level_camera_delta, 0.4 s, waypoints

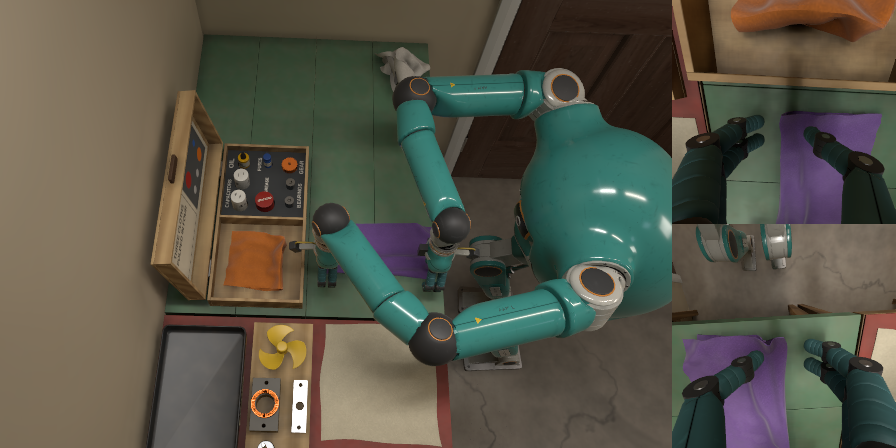R 269 1327 527, -1 100 -2, -2 -2 -100, 44, tips 0 -31 146, 12 30 147, -12 30 147. L 32 1327 534, -1 100 -1, 2 1 100, 43, tips 0 31 146, 12 -29 147, -12 -29 147. Base. Camera 2126, 4 90 44, 100 -4 0

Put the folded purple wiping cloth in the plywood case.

R496462493500500500504t500498500i500503500m500503500 L503462493499500499505t500502500i500498500m500498500 B500500500
